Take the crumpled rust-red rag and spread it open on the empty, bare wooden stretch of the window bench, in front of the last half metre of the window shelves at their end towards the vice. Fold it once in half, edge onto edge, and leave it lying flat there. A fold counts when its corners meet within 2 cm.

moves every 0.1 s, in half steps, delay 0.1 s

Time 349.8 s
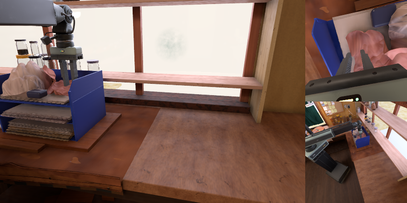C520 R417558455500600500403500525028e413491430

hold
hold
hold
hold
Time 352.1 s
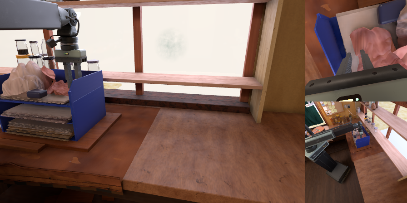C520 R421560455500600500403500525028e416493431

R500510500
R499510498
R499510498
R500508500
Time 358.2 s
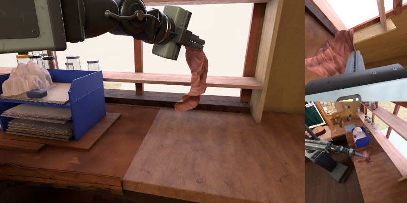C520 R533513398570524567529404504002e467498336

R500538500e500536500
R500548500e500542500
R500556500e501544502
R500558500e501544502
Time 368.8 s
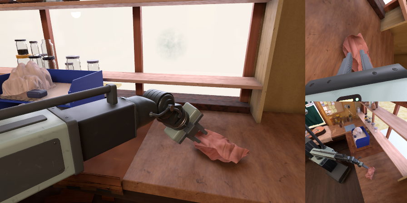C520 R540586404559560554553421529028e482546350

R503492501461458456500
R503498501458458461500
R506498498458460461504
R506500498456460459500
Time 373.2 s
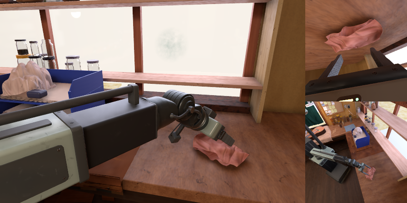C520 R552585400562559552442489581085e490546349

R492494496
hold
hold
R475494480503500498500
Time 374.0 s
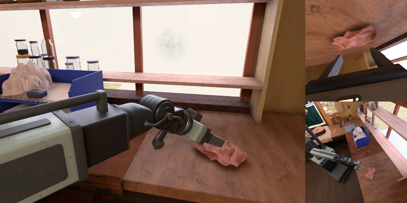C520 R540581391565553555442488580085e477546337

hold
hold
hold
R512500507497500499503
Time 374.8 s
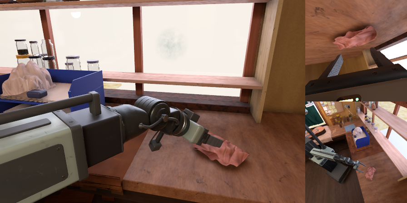C520 R544582394565554554441492580085e483546343

R554518541487498502514
R550524539486498504500
R545530535484496508500
R534538526483496514500
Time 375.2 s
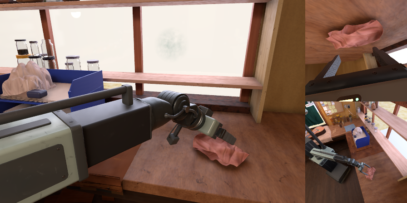C520 R556586403562561549439498579099e497546355

R523544516483498518500
R509544506483500521500
R501544502483502521500
R497538499483506521500
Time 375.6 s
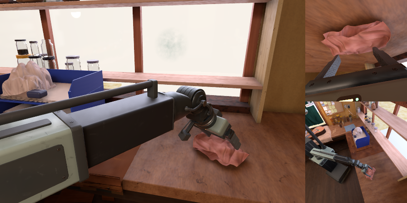C520 R560596406552575541438500579099e507546363

R499532498485510517500
R497522499490518514500
R497514502495524511500
R497510502497526507500
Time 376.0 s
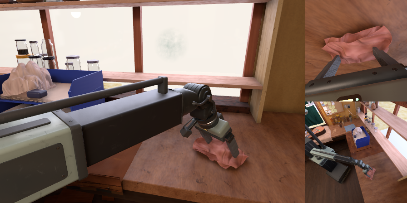C520 R559602406546584529447500585099e509546371

R498506501496526505500
R498508501496520505500
R497508502497510507500
R500506500498504504500
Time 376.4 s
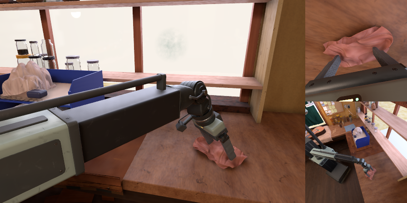C520 R559604406547586519461500592099e510546377

hold
hold
hold
R500502500
R500504500
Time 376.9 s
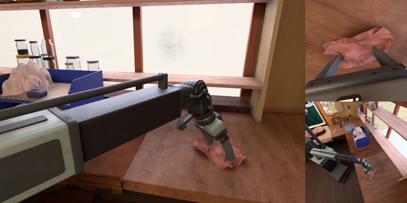C520 R559604406546587518462501593099e510546377

R500506500
R500506500
R500506500
R500500500e500498500
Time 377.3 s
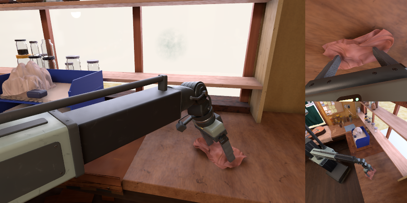C520 R559605406546587519462500593099e510547377

hold
hold
hold
hold
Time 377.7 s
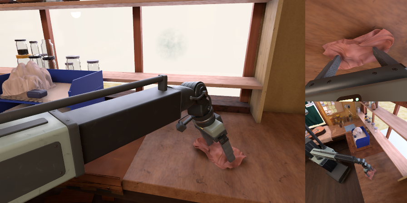C520 R559605406546587519462500593099e510547377

hold
hold
R500502500
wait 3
R500502500498502501500
R500500500498506501500
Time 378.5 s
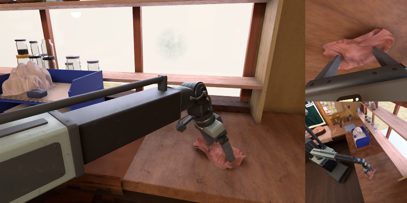C520 R559605406546587519462500593099e510547377

R500500500498508501500
R499502503499510498500
R499502503499512498500
R499500503500512500500
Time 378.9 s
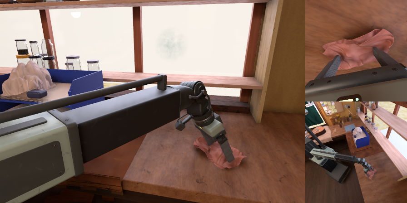C520 R559605406547587516468500595098e509547379

R501500502498512501500
R501500502498514501500
R499500503498514501500
R499502503500512500500
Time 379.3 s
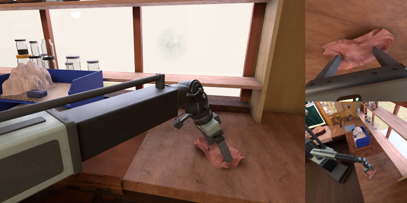C520 R559605406548587511477500597099e508547382

R499502503499510498500
hold
R501502502498504501500
hold
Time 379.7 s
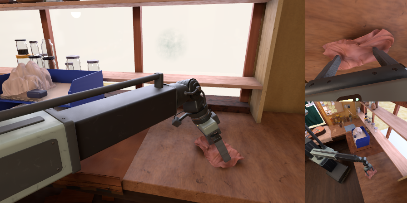C520 R558605407549587508483500599098e508547384

hold
R503500501
R503492501e502490503
R503476501e501474502
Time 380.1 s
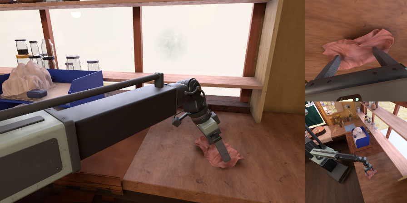C520 R558605407549587508484500599099e508546384

R500456500e497462502
R500446500e493456500
R500442500e491456497
R500446500e493456497
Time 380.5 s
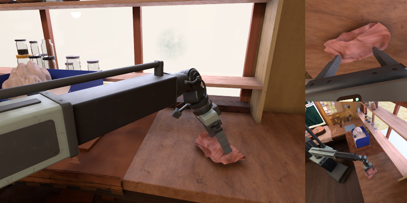C520 R558595407550586508484501599099e507537384

R500448500e499456498
R500458500e504456499
R499474498e507470500
hold
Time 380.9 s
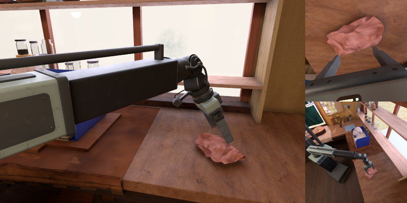C520 R558586407549587507484501599099e508528384

hold
hold
hold
R500498500499498498496
R497494499495488496500
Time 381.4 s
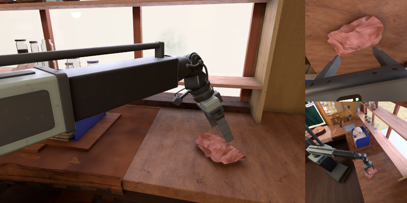C520 R558586407549587507484501599099e508528384

R492490498491476489485
R485484495483462482500
R482478495476452478486
R482474495472448475500
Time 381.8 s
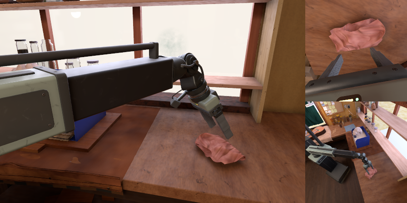C520 R556584406555583510463513592074e500528381

R481474496470448477489
R480472494469450475500
R481470493468452473490
R481468493465454473500
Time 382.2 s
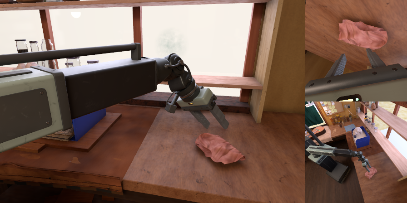C520 R552578405565574516437542565053e490528376

R481468496464456471489
R481466496462456472500
R481466493461458470489
R481466493460460469500
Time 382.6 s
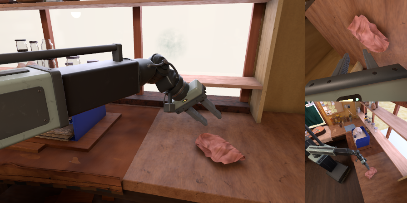C520 R548571404574564520433569526031e481528371

R481466496460464469495
R485470495466472474500
R489478495476480482500
R494488499489490491500
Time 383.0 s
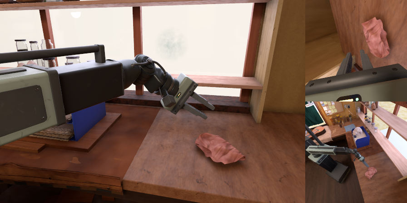C520 R544565403581554523446584490026e473528368

hold
R500500500500500500500
hold
hold
hold
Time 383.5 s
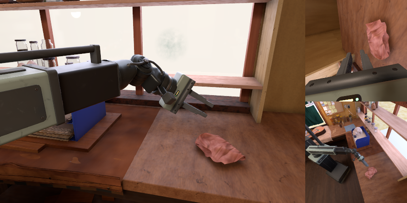C520 R543564403581553523449585486026e473528368

R500508500e500508500
R500522500e500522500
R500536500e500536500
R500548500e503542501
R500558500e506544501
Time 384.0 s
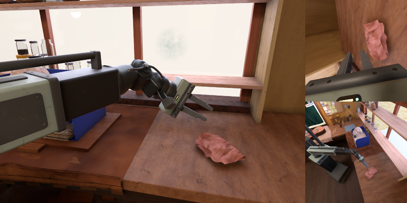C520 R543570403581553523449585486026e473535368

R500556500e506544501
R500550500e503544501
R500546500e500544500
R500546500e500544500
